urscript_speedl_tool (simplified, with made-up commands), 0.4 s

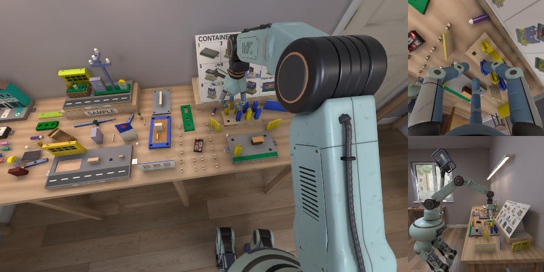R 118 556 521, 1 100 0, 92 -1 39, 31, tips 0 -23 147, 21 12 147, -20 11 147. Base. Camera 1448, 0 84 54, 100 0 0

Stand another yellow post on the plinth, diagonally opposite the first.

speedl(in_tool([0.083, 0.019, 0.043, 0.04, -0.01, 0.55]), a=5)
rq_move(200)
set_thumb([0.000, 0.000, 0.000])
set_index([0.000, 0.000, 0.000])
set_middle([0.000, 0.000, 0.000])
set_base([0.000, 0.000, 0.000])
